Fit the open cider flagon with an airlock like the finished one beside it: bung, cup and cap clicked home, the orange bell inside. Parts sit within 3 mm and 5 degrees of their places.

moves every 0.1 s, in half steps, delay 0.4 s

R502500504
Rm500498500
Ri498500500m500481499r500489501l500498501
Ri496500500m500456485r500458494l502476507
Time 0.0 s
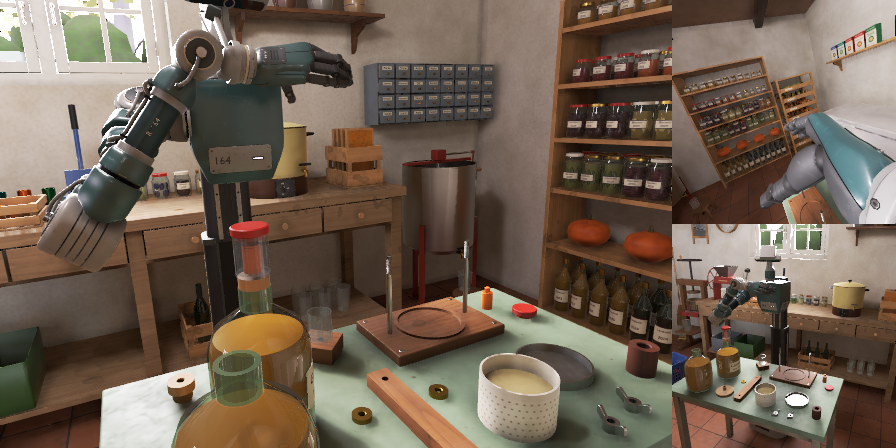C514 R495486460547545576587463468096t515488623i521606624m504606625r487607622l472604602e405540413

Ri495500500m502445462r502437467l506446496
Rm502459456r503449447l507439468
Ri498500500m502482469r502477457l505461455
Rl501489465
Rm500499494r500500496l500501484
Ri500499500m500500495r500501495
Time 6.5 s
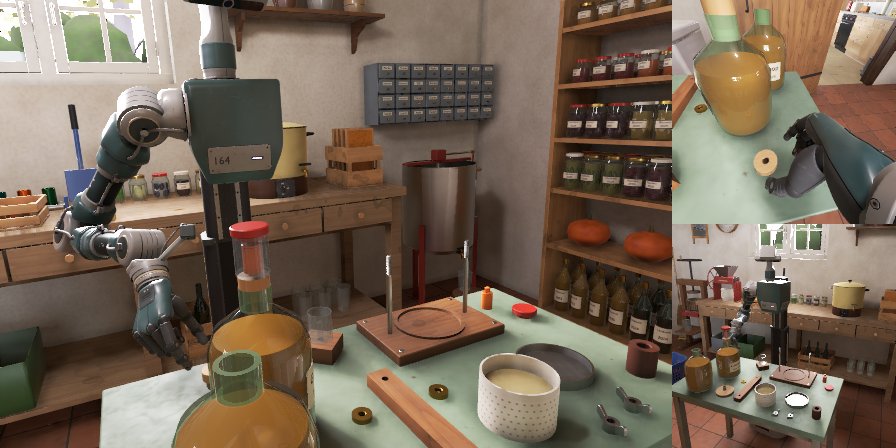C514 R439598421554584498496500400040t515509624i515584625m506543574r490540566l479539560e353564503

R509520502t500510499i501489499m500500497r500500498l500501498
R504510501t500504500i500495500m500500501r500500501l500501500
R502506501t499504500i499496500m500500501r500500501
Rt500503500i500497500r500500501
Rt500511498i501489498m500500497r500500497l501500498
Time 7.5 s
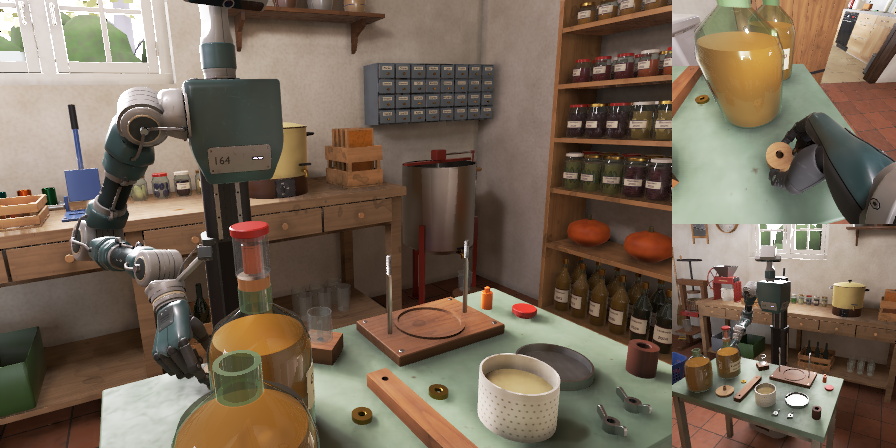C514 R444607421554584498496500400023t515520624i515572625m506543572r490540564l479540558e359568504

R503498500m500500497r500500497l500500498
R503490500
R500482500m500500497r500501497l500501498e486494489
R498476496e484492485
R497472487e488496483
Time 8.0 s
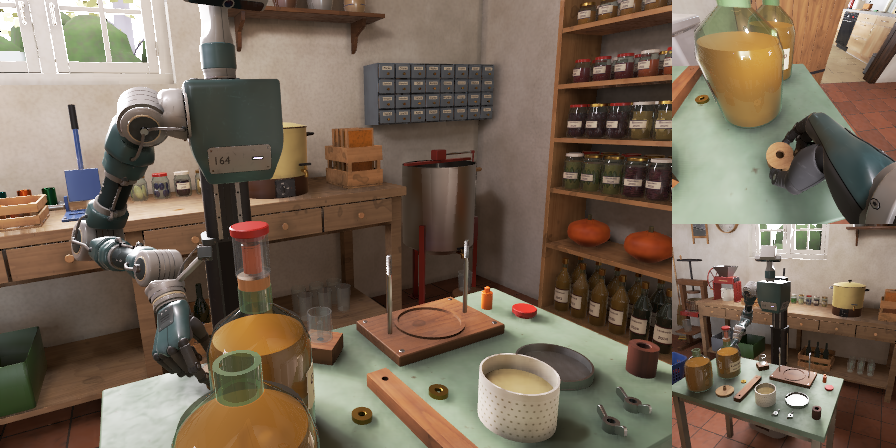C514 R444607421554584498496500400023t515520624i515572625m506543568r490540560l479540555e359568504

R489462466500502500500m500501498r500501499l500501498
R483452445500506500500
R482444424500508500500
R484444412500508500500t501520496m500501499r499501499
R490442407500508500500
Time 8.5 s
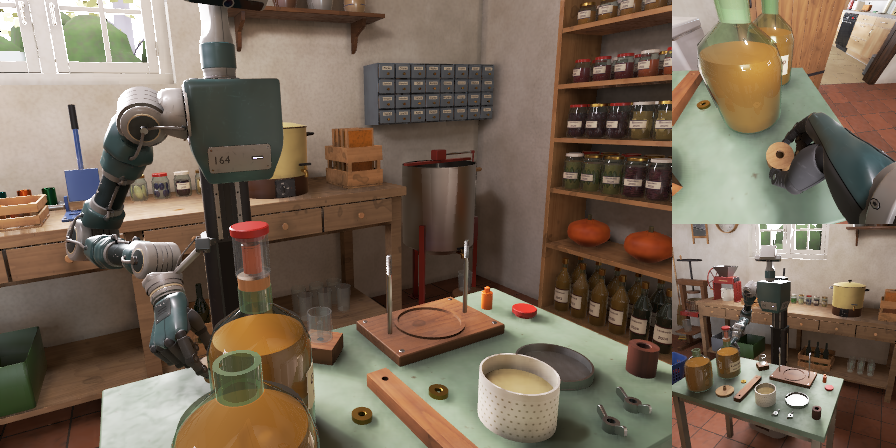C514 R443601419554584498496500400023t515520624i515572625m506543564r490541557l478541552e356567499

R499440406500508500500
R509440409500510500500e528504402
R516438413499510502500
R524434416499510502500
R530432419500510500500
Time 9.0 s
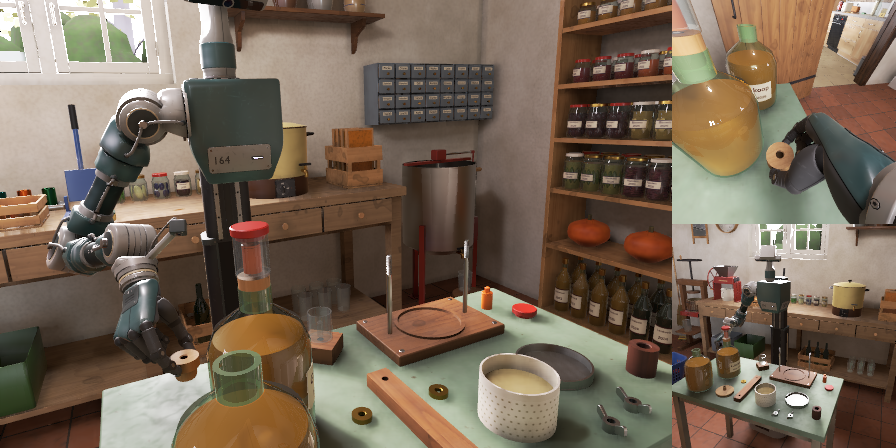C514 R439586397554584494489500401024t515520624i515572625m506545562r490542556l478541551e359569477

R536432424498512499500
R541432427497512500500
R547432430499514502500
R551432431500514500500
R552436436500514500500
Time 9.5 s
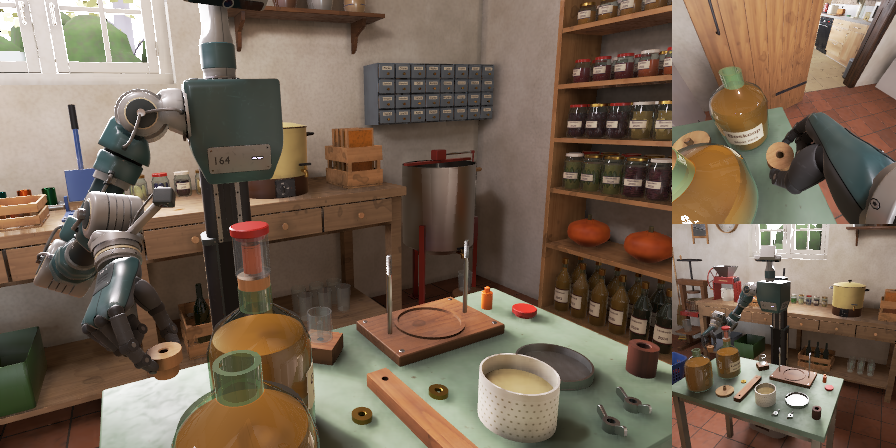C514 R445569373553584489480501402024t515520624i515572625m506545562r490542556l478541551e373568452

R548442444498514499500
R541454456497512500500
R534468468497510500500
R522482482500506500500e523480478
R512492492
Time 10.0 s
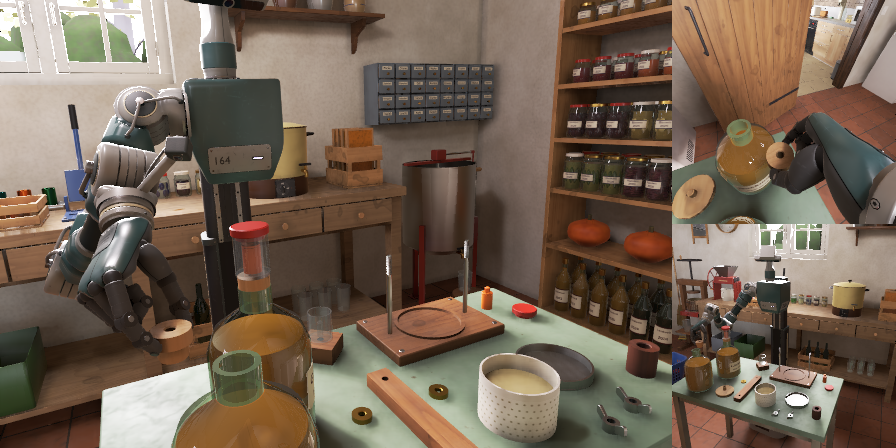C514 R457552354551584483468501405024t515520624i515572625m506545562r490542556l478541551e393560431

R504496498
hold
hold
hold
hold
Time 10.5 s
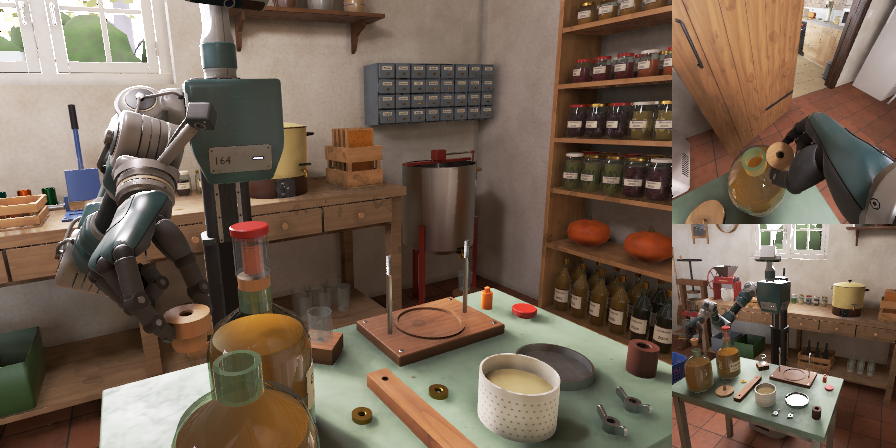C514 R463546347550584480462500407024t515520624i515572625m506545562r490542556l478541551e400556426

hold
R502498504
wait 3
R514498499
R528498494
R540500491497500500500
R543502491
R538502492
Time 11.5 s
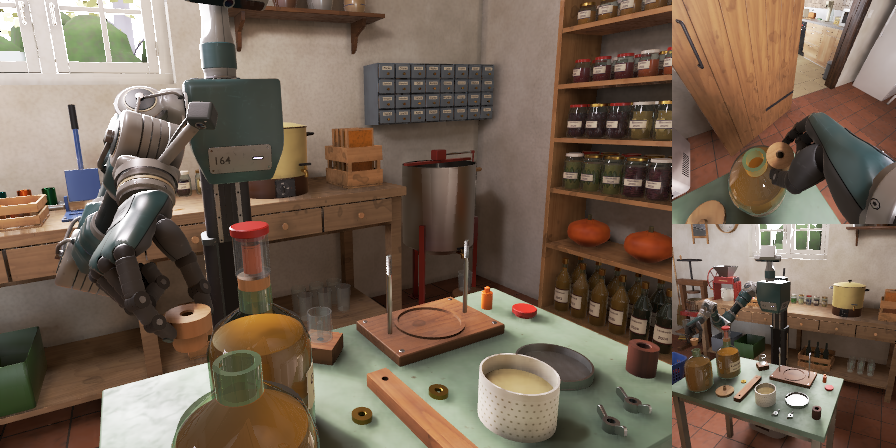C514 R465546346551584480462500407024t515520624i515572625m506545562r490542556l478541551e400556425

R529500493
R518504497
R511508499498502499500
R506510502
R503512503
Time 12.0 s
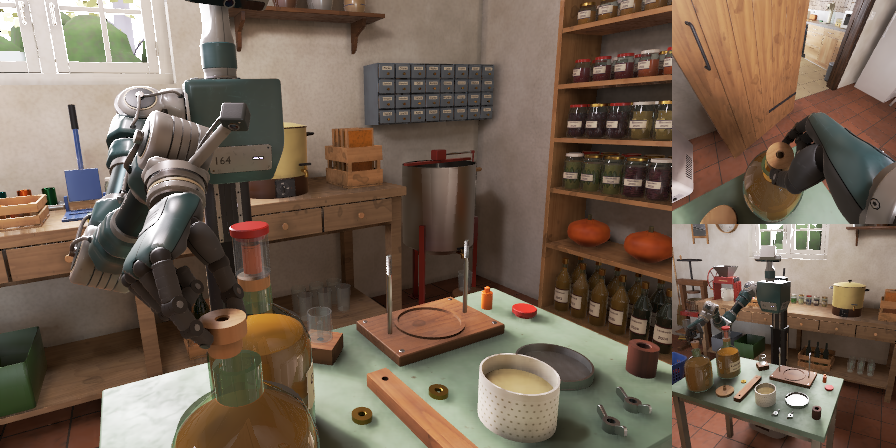C514 R474546344550584479462499407024t515520624i515572625m506545562r490542556l478541551e408554424

R500514503
R500516503
R500518503
R500516503
R500512503
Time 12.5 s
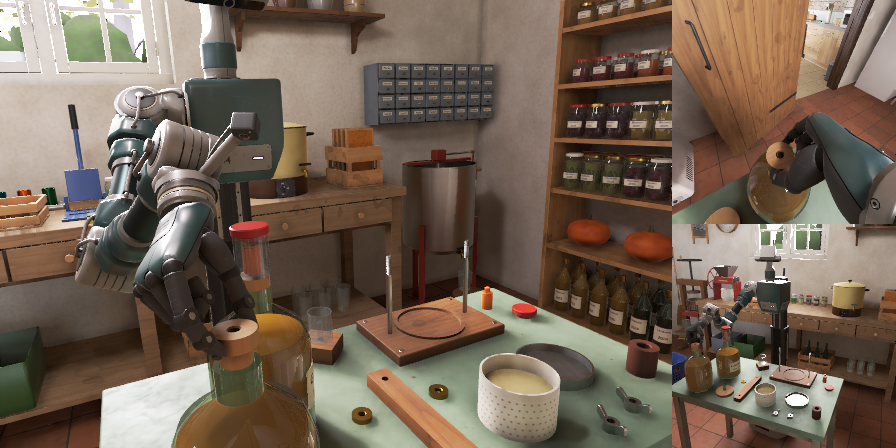C514 R476550343551583478461499408024t515520624i515572625m506545562r490542556l478541551e408555425

R502506501
R502504501
hold
hold
Rt500510498i501490498
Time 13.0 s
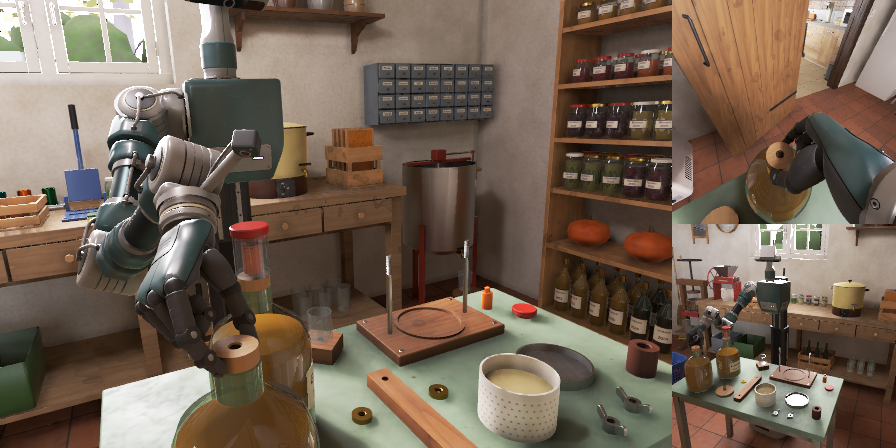C514 R475553343551583478461499408024t515520624i515572625m506545562r490542556l478541551e408557426

Rt499500500i500500501
Rt500499500i500501500
R502502504t500499500i500502500
Rt500499500
Rt500498500i500503500
Rt500496500i500504500m500499504r500500503l500499503
Rt500497500i500504500m500498507r500499504
